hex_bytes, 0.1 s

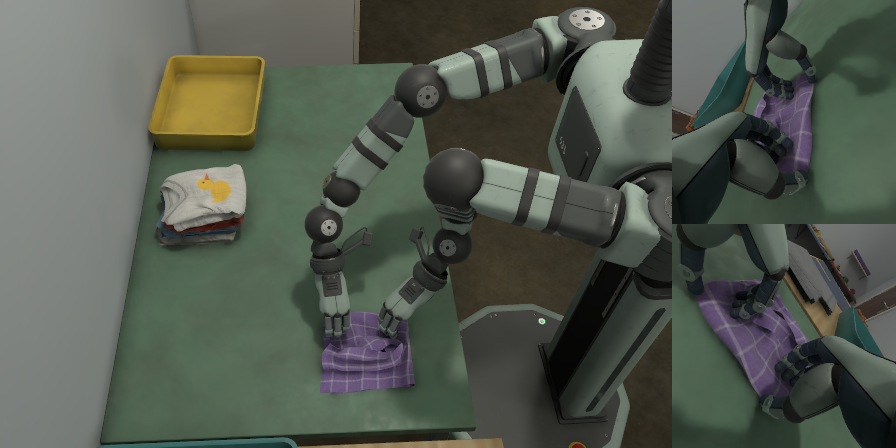R -2 1127 651, -1 100 -5, 16 -4 -99, 29, tips 12 18 104, 18 61 105, 3 59 105, -11 61 103. L 108 1126 650, -5 100 -4, 79 7 62, 29, tips 12 -19 104, 17 -60 105, 3 -60 105, -11 -59 102. Base. Camera 1920, -1 79 62, 100 1 0

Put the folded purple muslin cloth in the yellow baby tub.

800800800800800800B6D8048327F97FD7DC7FF8008008008007E6800805801803800800800CC48047EB7F980080D7FA800800800800800800800800800
